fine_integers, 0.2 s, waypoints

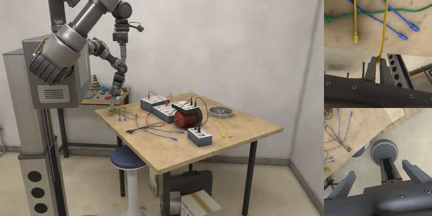R 312 55 524, 0 0 -100, 0 -100 0, 110. L 183 628 96, -28 -35 -90, 44 -87 20, 10. Base. Camera 366 -1183 709, 10 94 -34, 99 -10 0
31227,5492,52357,-31414,-16,-3,11000,18294,62814,9586,27447,5929,-5130,1015,0,0,0

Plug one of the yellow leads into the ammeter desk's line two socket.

31193,5478,52366,-31410,-16,-8,11000,18429,62633,10321,27218,5814,-4767,0,-6,0,3
